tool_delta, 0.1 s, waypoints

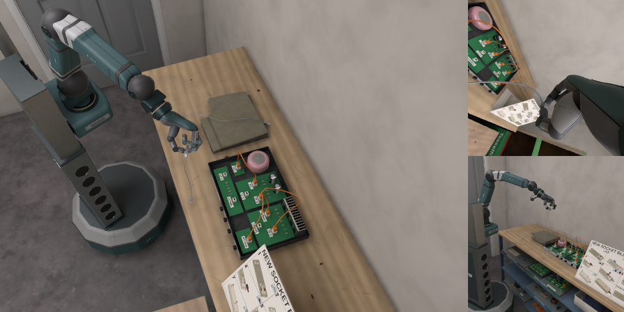R -144 965 645, 5 72 -70, 100 0 8, 2, tips 18 34 107, 18 57 108, 7 46 62. Base. Camera 1410, 0 83 55, 100 0 0

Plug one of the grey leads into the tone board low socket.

R500500499499500499498t500509495i502490494m500500500 B500500500
